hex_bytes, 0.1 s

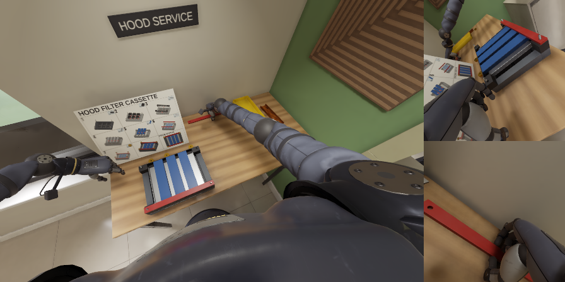R -9 702 630, -1 100 3, -37 -4 93, 13, tips 17 26 106, 18 64 108, 6 44 74, -10 40 66, -22 39 60. L -433 611 199, 0 100 0, -93 0 -38, 40, tips 15 -9 124, 15 -84 126, 6 -44 74, -10 -40 66, -21 -39 60. Base. Head -18 58. Camera 698, 0 85 53, 100 0 0

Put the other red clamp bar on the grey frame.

800800800800800800EE780B80F7FC80080080080080080080080080080080080080080080080080080096B800800800800800800800800800800800800800800800800800800800800
